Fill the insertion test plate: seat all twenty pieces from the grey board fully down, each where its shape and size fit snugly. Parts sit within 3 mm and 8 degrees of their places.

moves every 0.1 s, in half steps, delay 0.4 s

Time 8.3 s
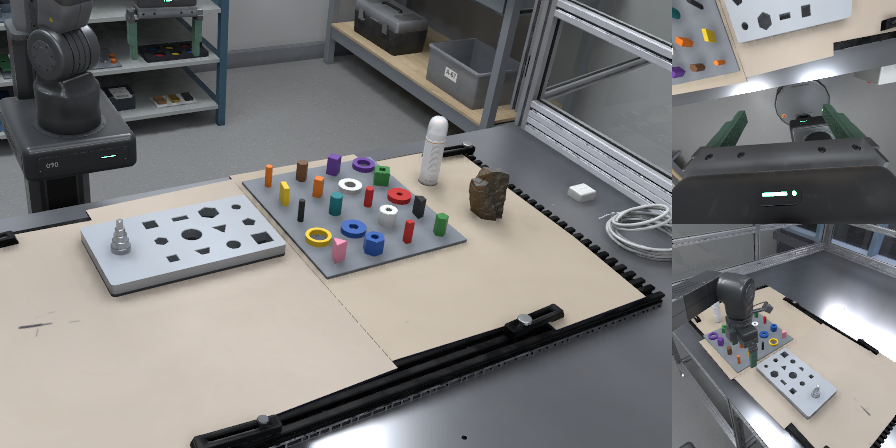C533 R434653620500600500410500457110e367573680

hold
B500503500
B501510500
R502500501 B502521500
B502532500
B503542500
B503550500
B504557500
B504562500
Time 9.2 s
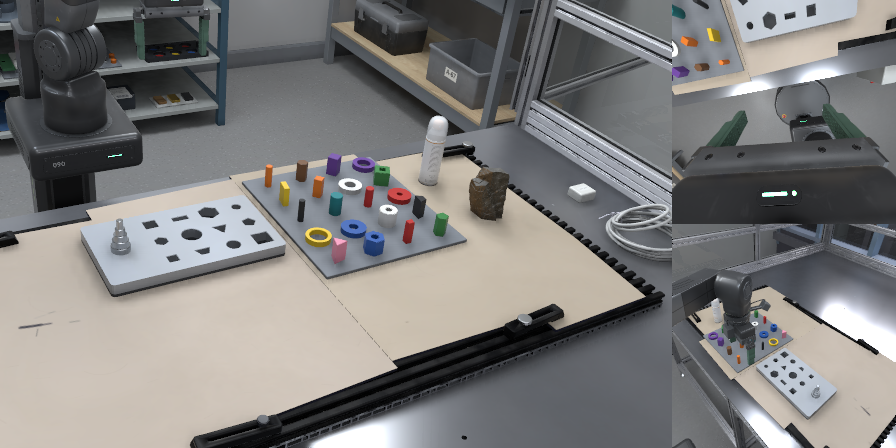C533 R440653623500600500410500457110e374573684

B505566501
B505568501
B505568500
B504567500
B504564500
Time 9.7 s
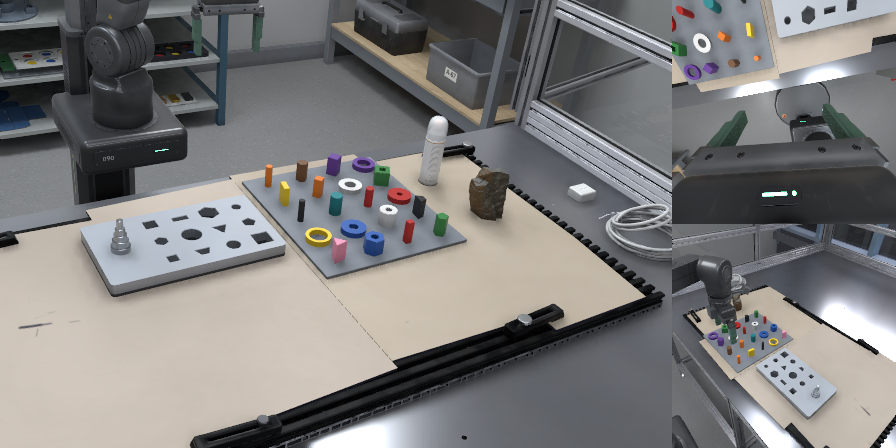C533 R468653637500600500410500457110e402573697

B504559500
B504553500
B503545500
B502536500
B502526500
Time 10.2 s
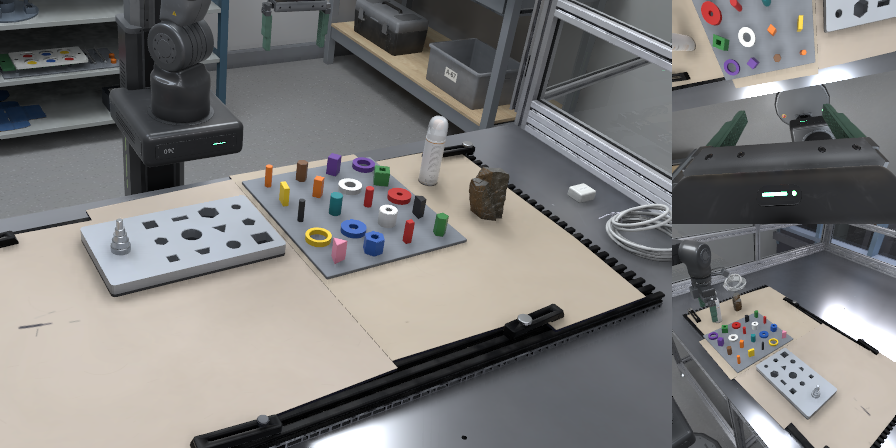C533 R500654653500600500410500457110e433573713

B501516501
hold
hold
hold
hold
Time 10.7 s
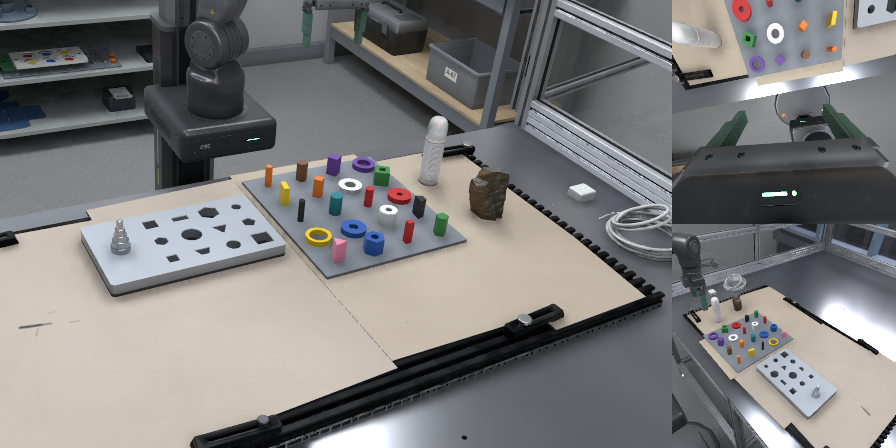C533 R516654661500600500410500457110e449573721

hold
hold
hold
R495500490500500500460
R489506475500502500460
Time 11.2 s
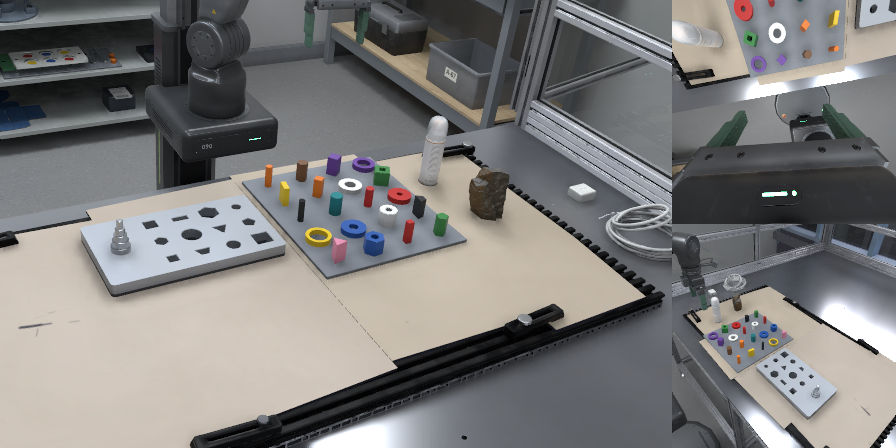C533 R516654661500600500410500457110e449573721

R483530452500502500460
R476556432500504500460
R471574420500504500460
R467584415500504500462
R467590415498504499500
R468592418497504500500
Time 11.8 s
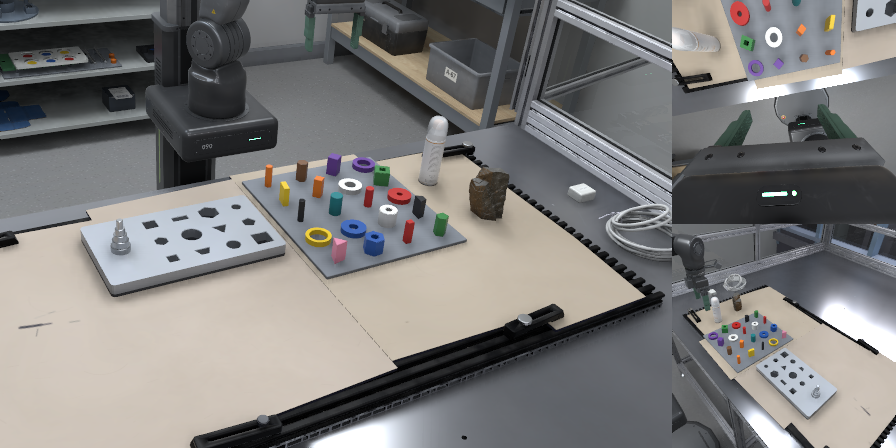C533 R513658654500600500409500458073e453573717

R469592419497504500500
R471594420499504502500
R471594423500504500500
R473590430498504499500
R477578444497504500500
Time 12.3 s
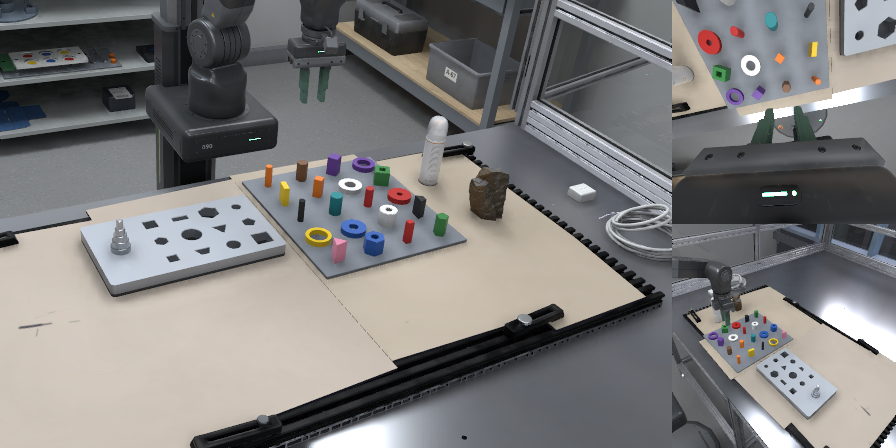C533 R505681632500600500408500461028e466577699

R482564456
R491546474
R495528488
R497512497
hold
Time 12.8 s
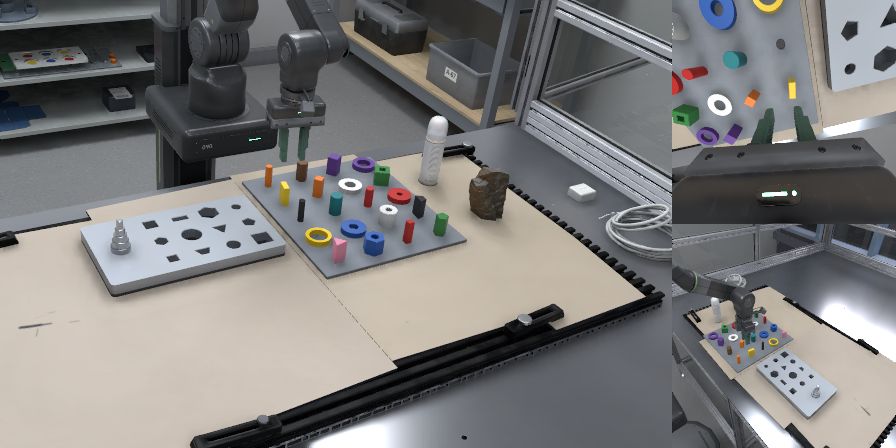C533 R498704613500600501406500465028e475586678

hold
hold
hold
hold
hold
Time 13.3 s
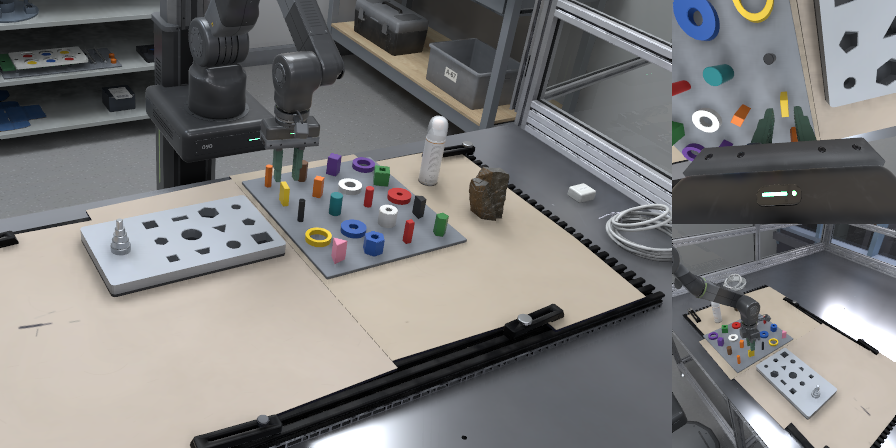C533 R497710611500600500406500465028e476588675

R499498504
hold
R499498502
hold
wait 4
R499516502
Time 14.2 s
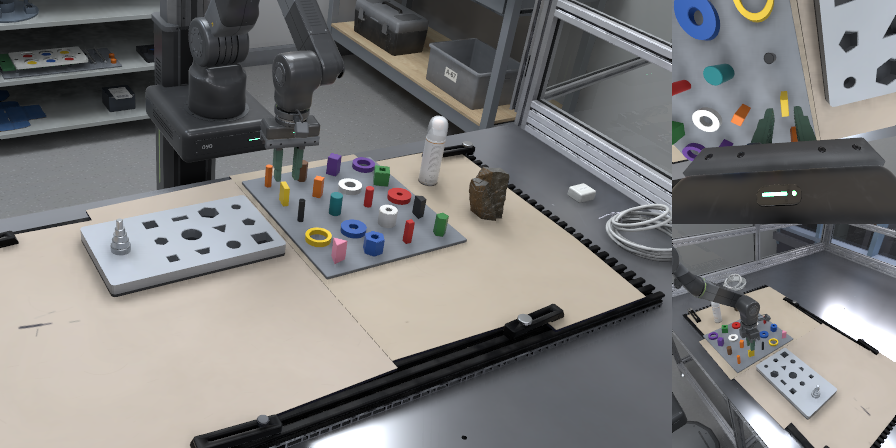C533 R497710611500600500406500465028e476588675

R497532500500502500500
R497538500
R499532502498500499472
R499520502
R499508502500500500500
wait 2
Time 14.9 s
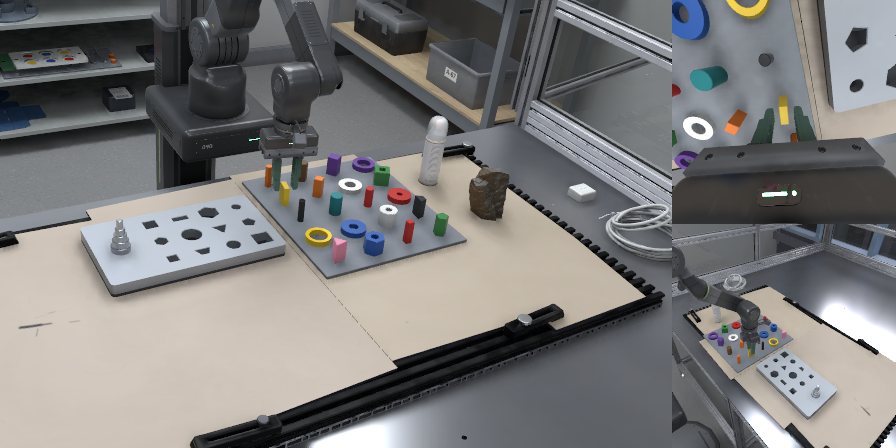C533 R497717610500600500406500465028e478591671

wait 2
R497486500501502498500
R490474497501508498500
R464464480500528500500
R436460461499550502500
R412464446500568500500
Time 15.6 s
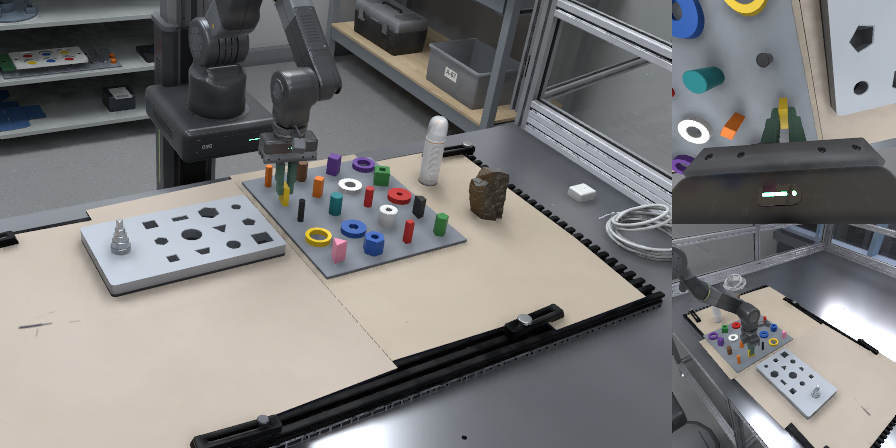C533 R497717610500600500406500466011e478591671

R398472438500580500500
R394480434499586502500
R394484434499586502500
R395490435499584502500
R400496439499580502500
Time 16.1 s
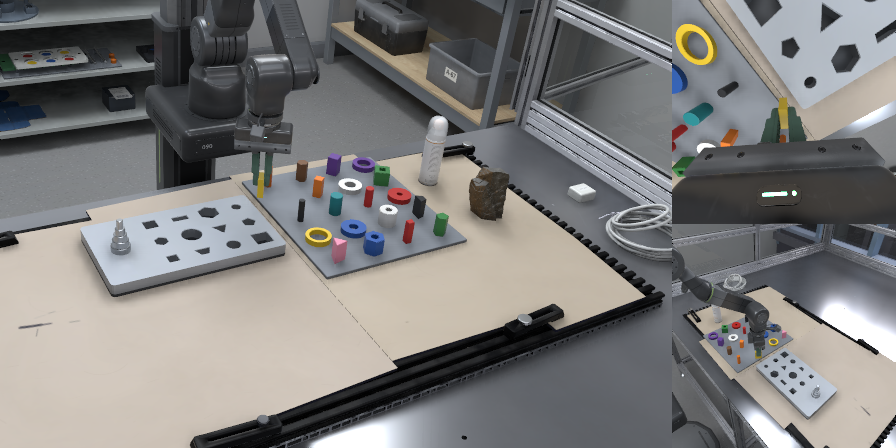C533 R479708599501600500401501514011e468589669

R415506449499568502500
R436514461500552500500
R466520479500530500500
R487520494
R499512502499502502500
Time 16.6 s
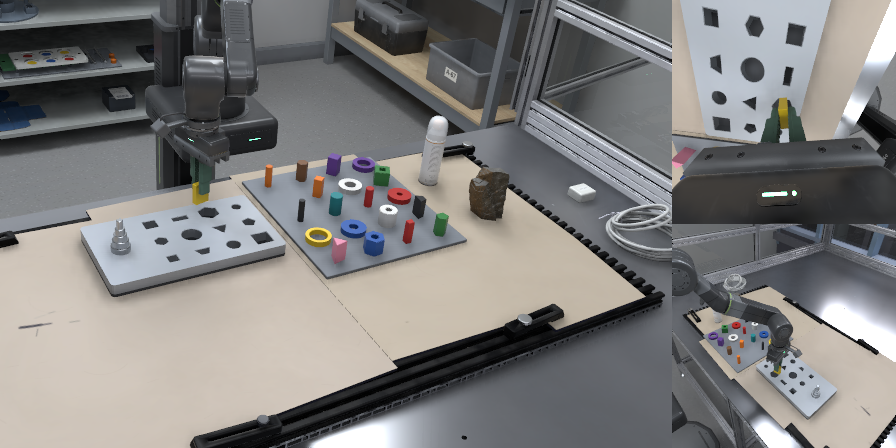C533 R453707583500600500437500577011e457594658

hold
hold
hold
hold
hold
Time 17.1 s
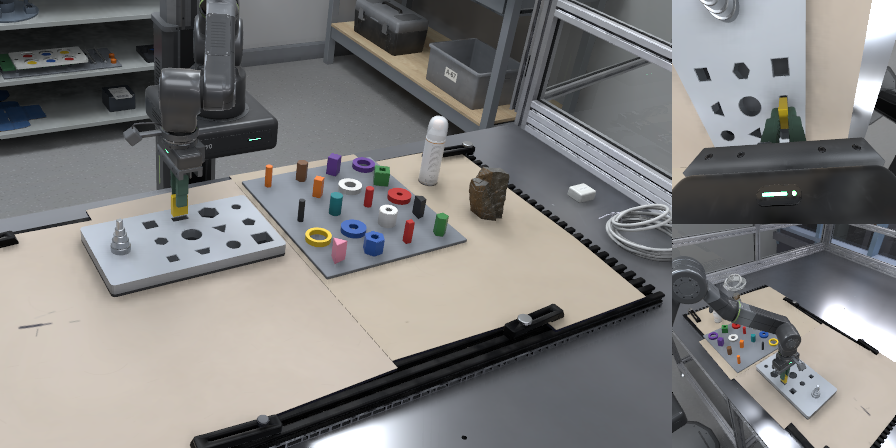C533 R448711579500600500448500586011e455597654

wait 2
R502502504
R502508504
R500510503
R500508500499500502500
R502506501
R500506503
R500512503
R500518503
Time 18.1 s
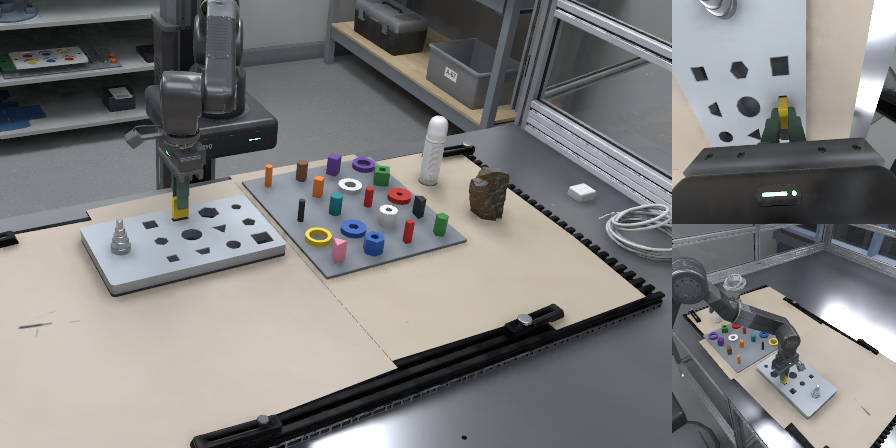C533 R448713580500600500448500585011e455598653

R500520503
R500516503
R500510503
hold
hold
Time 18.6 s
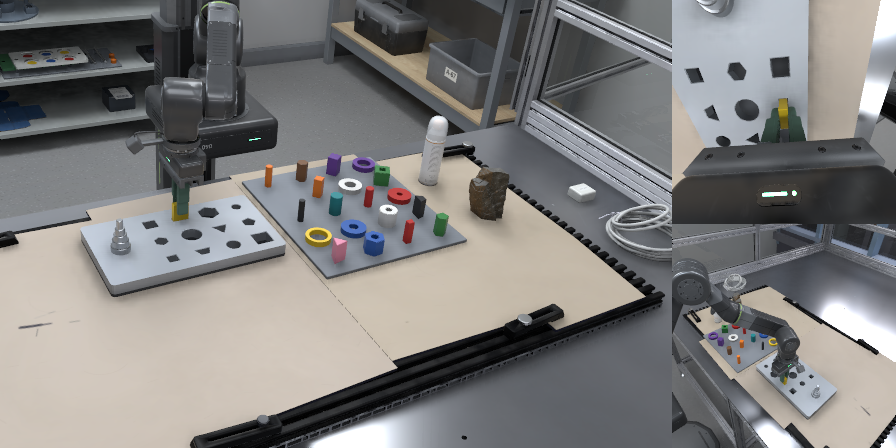C533 R448717580499600500448500585011e456600651

R500500503500500500510
hold
hold
hold
hold
hold
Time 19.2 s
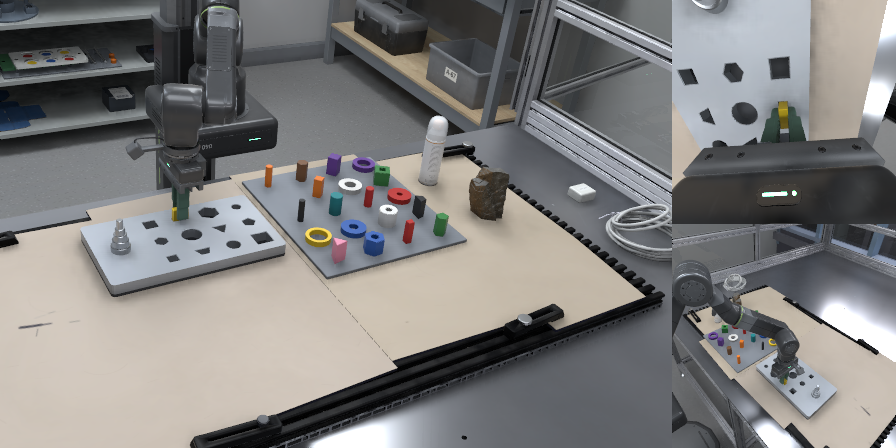C533 R448718580499600500448500585011e456600651

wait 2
R500482503
R502468501500498500519
R514460499500494500500
R532464496500486500500
R564468489500470500500
R596474482500454500500
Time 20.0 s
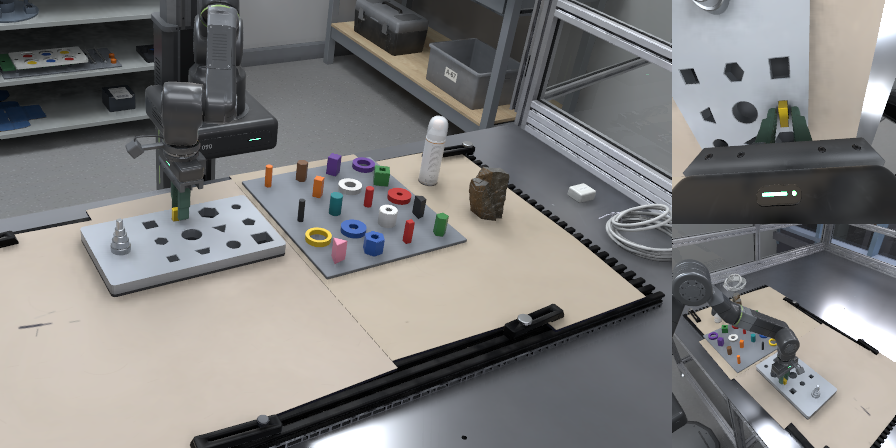C533 R448715580499600500448500585021e456599652

R619480477500446500500
R626484478500444500500
R627490479501442498500
R627492477500440497500
R626496475498440499500
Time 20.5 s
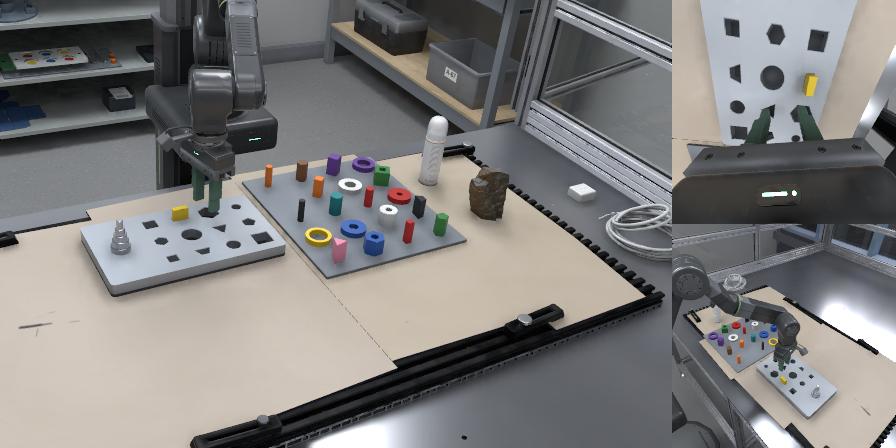C533 R467708575499600500424500565040e464599654

R627498477500442500500
R624502477501444498500
R617506479500446497500
R599510482498454499500
R580514486500464500500
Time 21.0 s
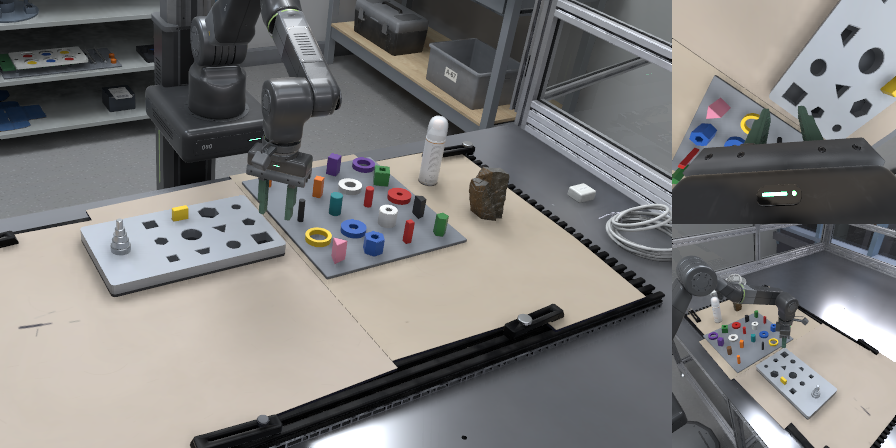C533 R501706569499600500401499516040e481608650

R550516493500476500500
R527514496498488499500
R508506499500494497500
hold
hold
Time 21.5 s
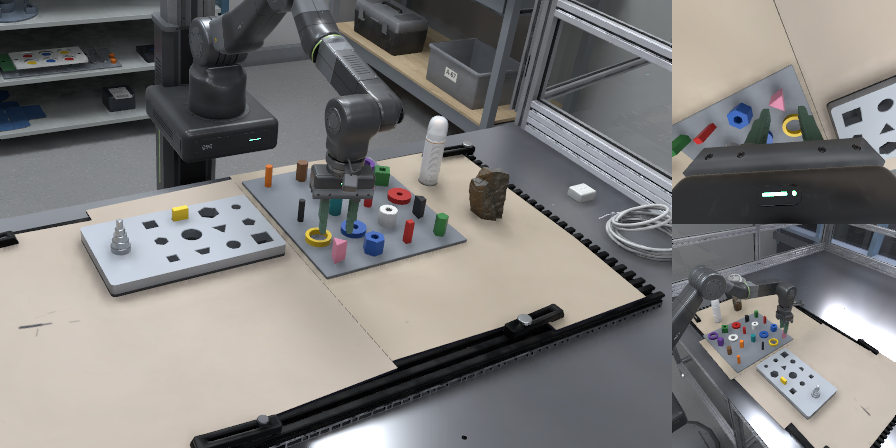C533 R526710564499600500403499478040e494621646

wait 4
R497500500
hold
hold
hold
R500512503499502502500
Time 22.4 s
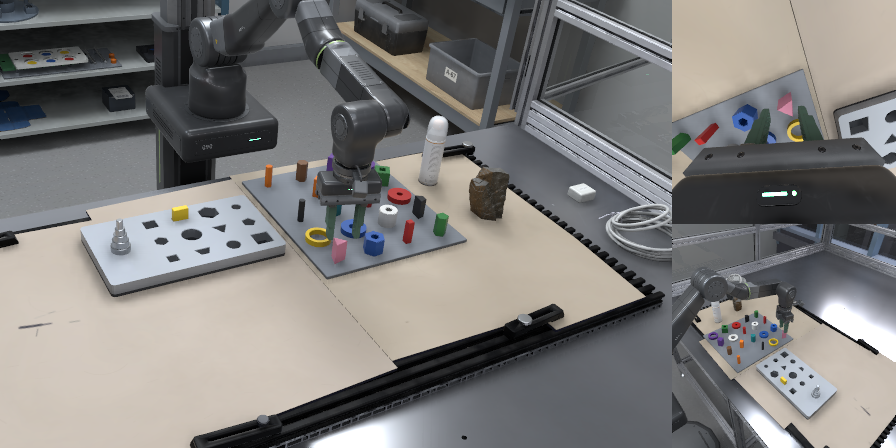C533 R527711564500600500403500475040e495622645

R499524502
R499530502
R499526502500500500460
R500516503
R500506503
R499500502
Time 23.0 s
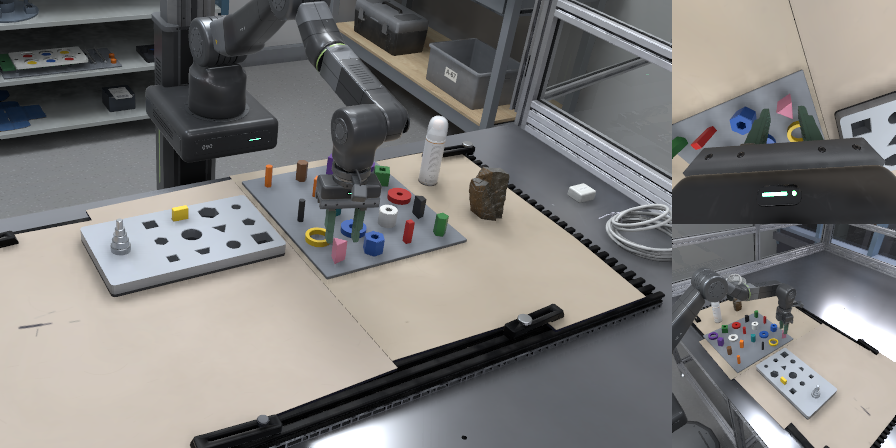C533 R527715563500600500403500476040e495624644

hold
hold
hold
hold
hold
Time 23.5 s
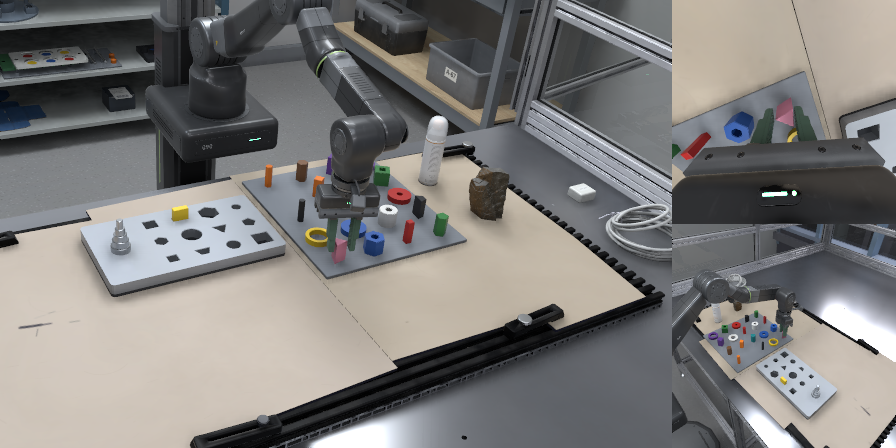C533 R527718564500600500403500476023e496625644

R496486502
R489472504500506500500
R461462509498526499500
R427460515500546500500
R395464519500564500500
R378472523500574500500
R373478523500580500500
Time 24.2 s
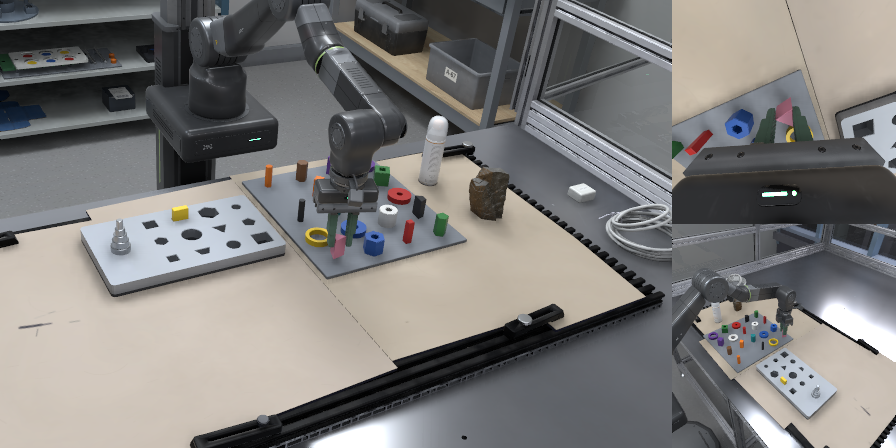C533 R523713564500600500401500484022e493620645

R373482523500580500500
R376490523502580501500
R383498524502576501500
R402506520500562500500
R426512516500546500500
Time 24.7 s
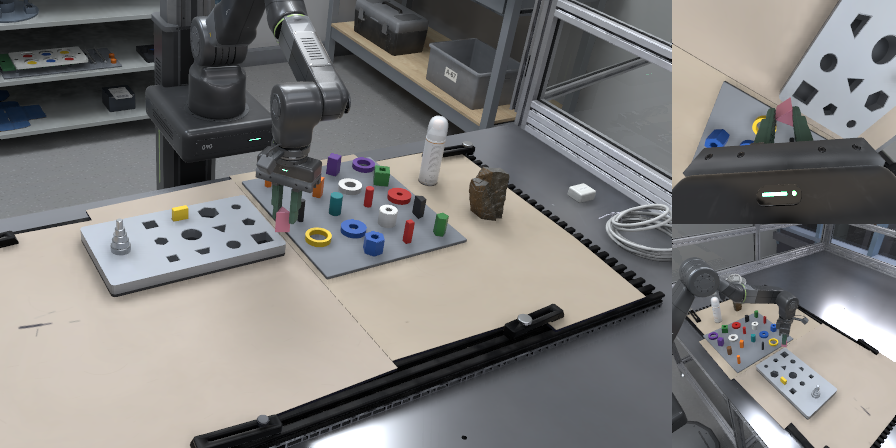C533 R492707569500600499413501549022e476605651

R458520509500528500500
R483520504
R497512503
hold
hold
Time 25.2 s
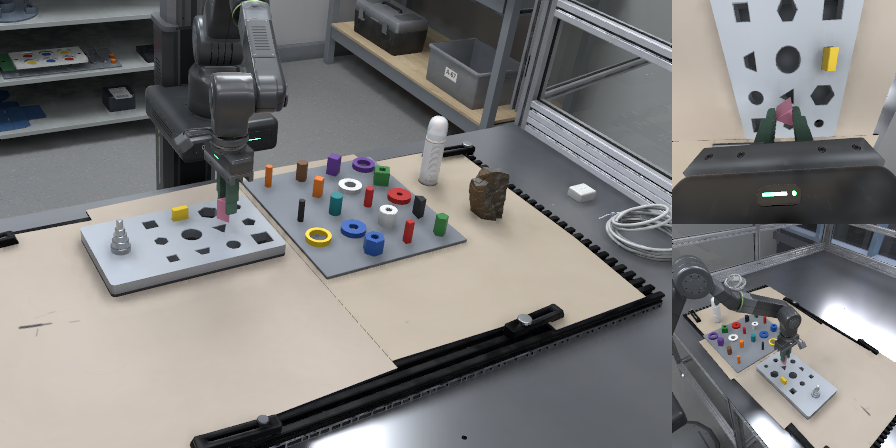C533 R469709574501600500448500585022e465601652

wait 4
R502498501
hold
hold
hold
R500506503499502502500
R500512503
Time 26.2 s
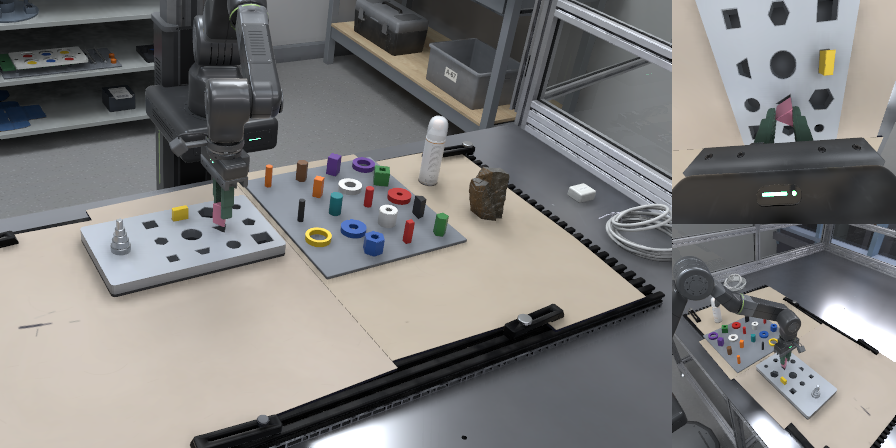C533 R469711574500600500448500585022e465601651

R500512503
R499508502
R499506502
R500506503
R500512503
R500518503
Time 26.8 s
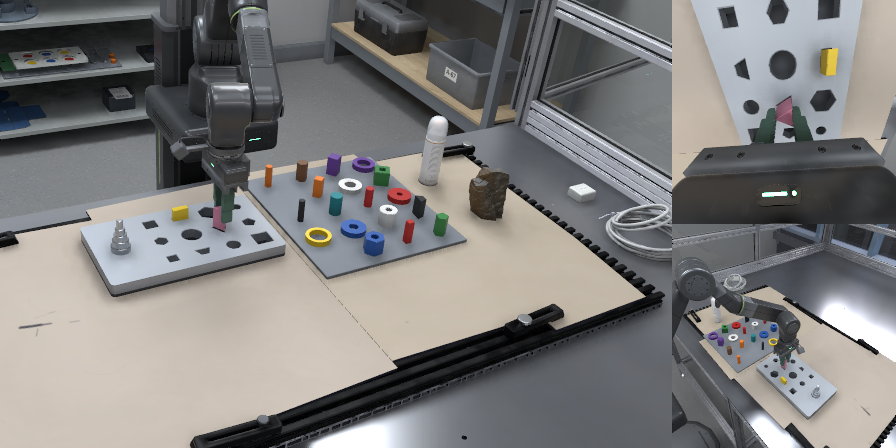C533 R469713574500600500449500586022e466602651

R499518502
R499514502
R500508503
hold
hold
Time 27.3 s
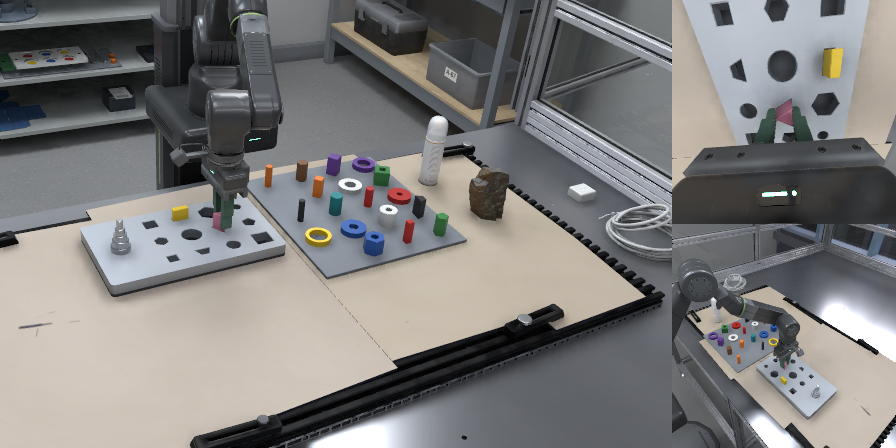C533 R469717574500600500449500586022e466604649

R500500503500500500510
hold
hold
hold
hold
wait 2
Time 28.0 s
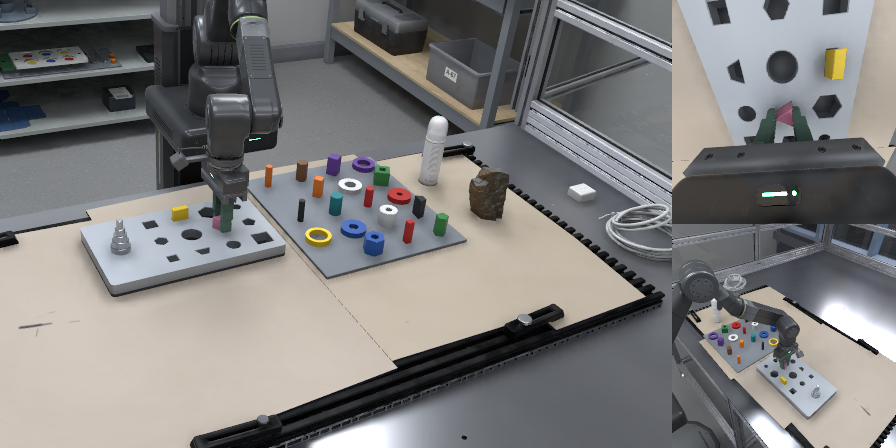C533 R469719574500600500449500586031e466604648

hold
R500482500
R502466504500500500505
R509458518500496500500
R519460537500488500500
R538464569500476500500
R556470597500466500500
R564476614500460500500
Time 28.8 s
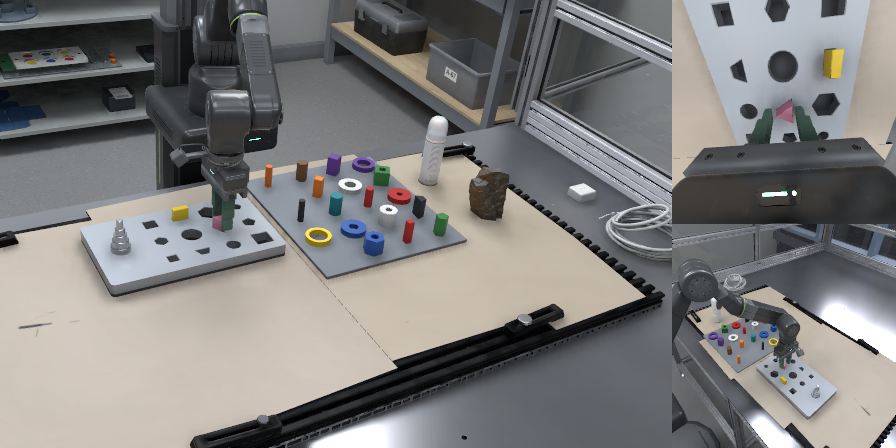C533 R469714574500600500449500586032e466601651

R565482618500458500500
R566488621503458500500
R567492622503458500500
R567498619501458498500
R562502615501460498500
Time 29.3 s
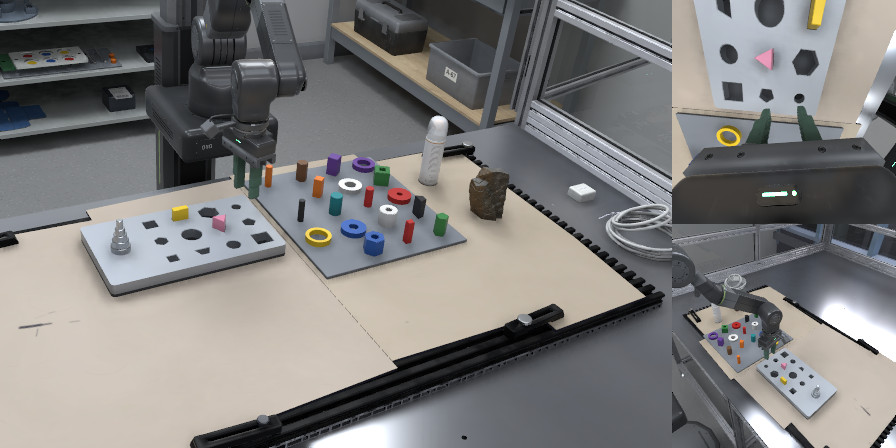C533 R482707596500600499427500569037e470589670

R554508600500466500500
R542512580500472500500
R527516552501482498500
R515516529503492500500
R507510511
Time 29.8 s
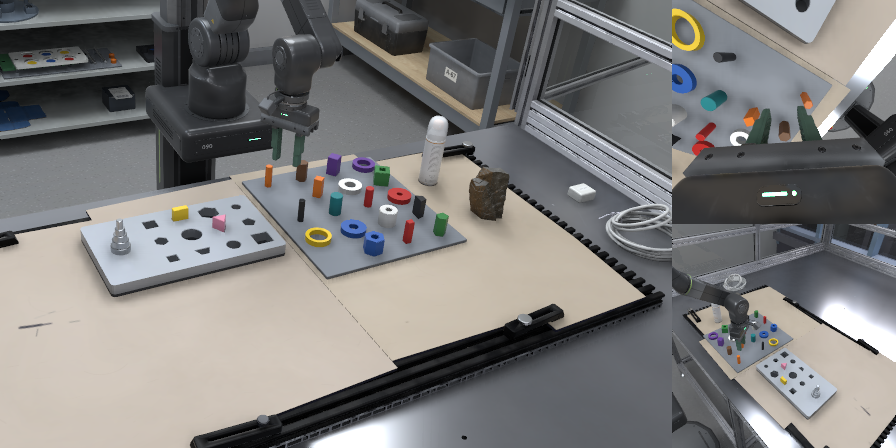C533 R499706627500600500407500537037e474582689

R502502504501498498500
hold
hold
hold
hold
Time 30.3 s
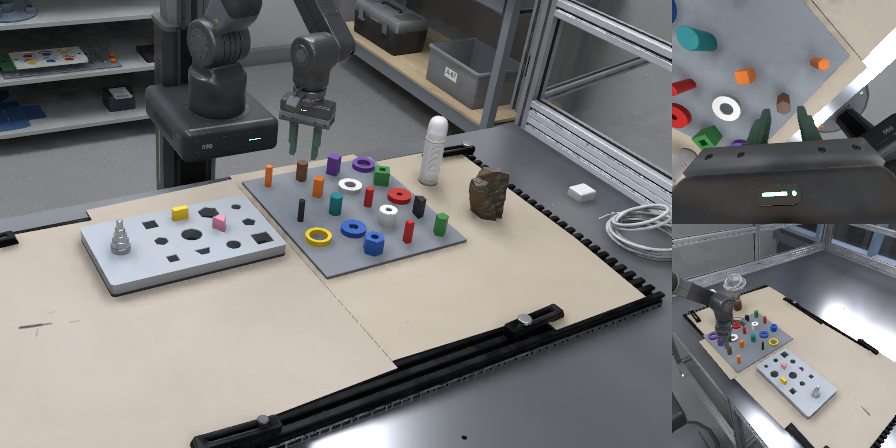C533 R505709637500600500403500526037e476581691

R498500499
hold
hold
R499500502
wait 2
R499516502
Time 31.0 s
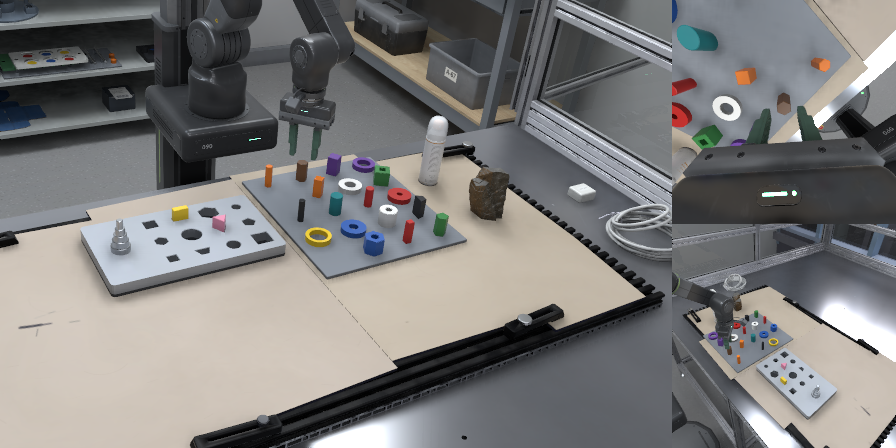C533 R505710637500600500403500525037e476581691

R499532502499502502500
R500538500
R499532502500500500462
R499520502
R499510502
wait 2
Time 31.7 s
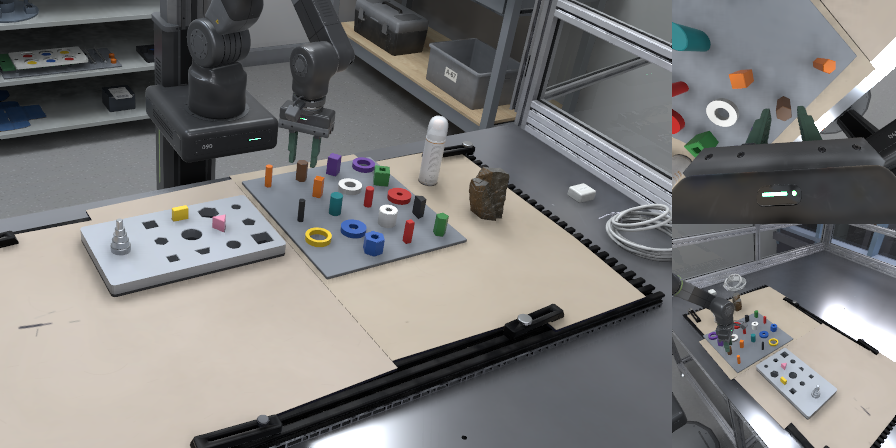C533 R505716637500600500403500526037e480584687

hold
hold
hold
R497482500
R492464494
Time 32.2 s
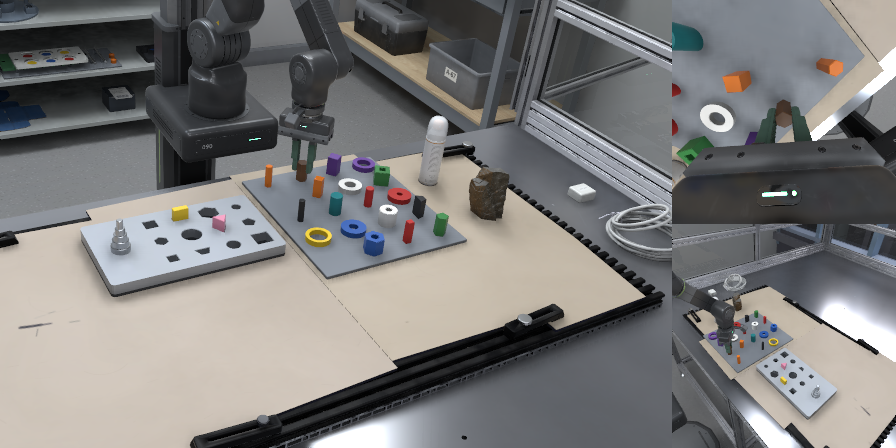C533 R505718637500600500403500526021e481585686

R475448471500502500500
R453442444500506500500
R434448420500508500500
R425460406499508502500
R422474400499508502500
R419482400499510502500
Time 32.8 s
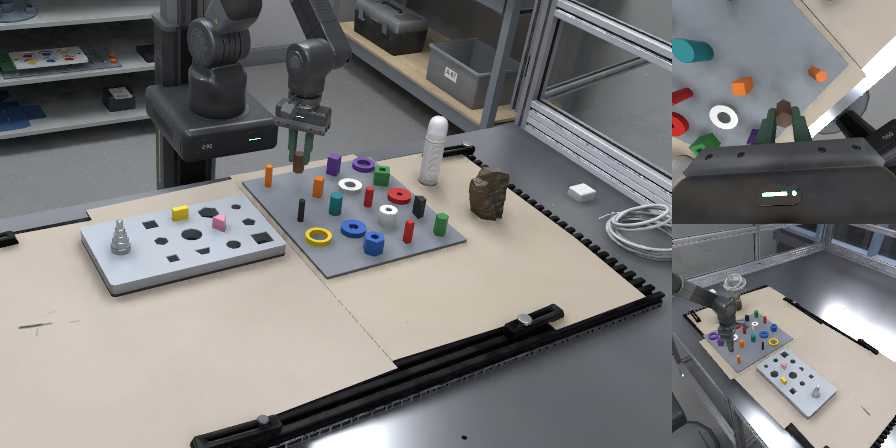C533 R500709631500600500404500527021e474582688

R418488399499510502500
R418492399499508502500
R418498399500508500500
R421502399500510500500
R421504399499510502500
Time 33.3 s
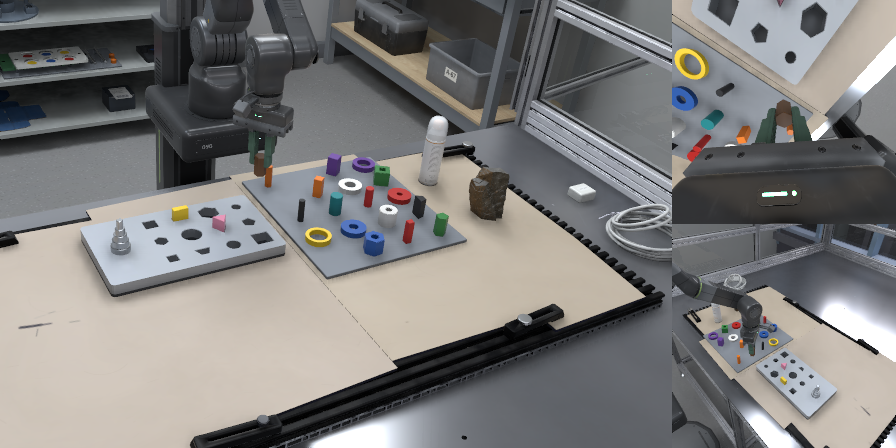C533 R479701605500600500406500535021e466585676

R419508400499508502500
R421514404497508500500
R426520408497508500500
R438526424499508502500
R454530443
